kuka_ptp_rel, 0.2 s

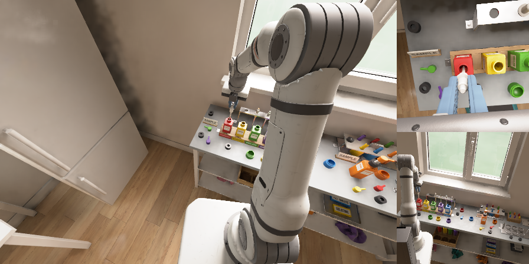R joints -8 23 106 -6 42 27, 595 61 225, 16 -5 -99, -25 -97 0, 13. Torso joints 526. Base. Camera -1 159 750, 61 7 -79, 12 -99 0

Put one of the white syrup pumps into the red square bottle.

PTP_REL {A1 -0.01, A2 2.63, A3 1.55, A4 -0.55, A5 -4.15, A6 0.71}
GRIP(9.5)
